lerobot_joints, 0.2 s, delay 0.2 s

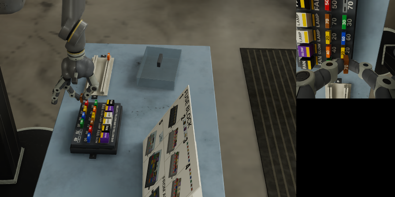R joints 15 53 -34 119 56 34 78, 377 -315 975, 0 0 -100, -100 8 0, 2, tips 0 -13 175, 30 94 176, 0 12 177, -30 102 174. Torso joints 994. Camera 574 -1607 2027, 3 77 -64, 100 -4 0
{"j1.pos": 15.0, "j2.pos": 53.0, "j3.pos": -33.6, "j4.pos": 118.7, "j5.pos": 55.8, "j6.pos": 34.1, "j7.pos": 77.9, "grip.pos": 1, "thumb_x.pos": 0.0, "thumb_y.pos": -13.3, "thumb_z.pos": 174.8, "index_x.pos": 30.3, "index_y.pos": 94.0, "index_z.pos": 175.9, "middle_x.pos": 0.0, "middle_y.pos": 12.1, "middle_z.pos": 177.2, "ring_x.pos": -30.3, "ring_y.pos": 101.8, "ring_z.pos": 174.1, "t1.pos": 994.2}

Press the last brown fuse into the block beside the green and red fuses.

{"j1.pos": 22.6, "j2.pos": 58.8, "j3.pos": -36.1, "j4.pos": 107.0, "j5.pos": 49.6, "j6.pos": 40.9, "j7.pos": 76.8, "grip.pos": 0, "thumb_x.pos": 0.0, "thumb_y.pos": 6.9, "thumb_z.pos": 164.1, "index_x.pos": 30.3, "index_y.pos": 94.1, "index_z.pos": 175.8, "middle_x.pos": 0.0, "middle_y.pos": -20.7, "middle_z.pos": 158.3, "ring_x.pos": -30.3, "ring_y.pos": 107.7, "ring_z.pos": 169.7, "t1.pos": 994.7}
